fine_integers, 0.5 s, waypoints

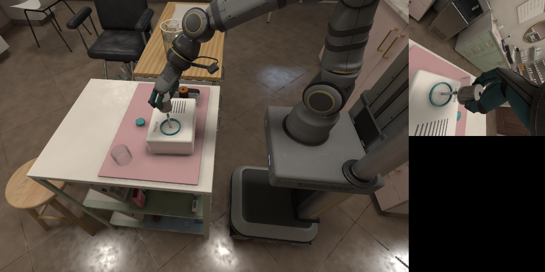R 508 48 210, 26 -17 -95, 55 83 0, 33, tips 12 17 104, 20 62 105, 6 63 105. Base. Camera 346 464 619, 7 -59 -80, -99 -10 -1
50808,4760,20963,8208,27124,-1317,3310,1220,1714,10428,2046,6235,10530,565,6334,10540,0,0,0

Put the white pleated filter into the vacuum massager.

50379,5195,20506,8162,27194,-1313,1813,1420,3014,10228,1888,5652,10435,546,5717,10398,4,5,0
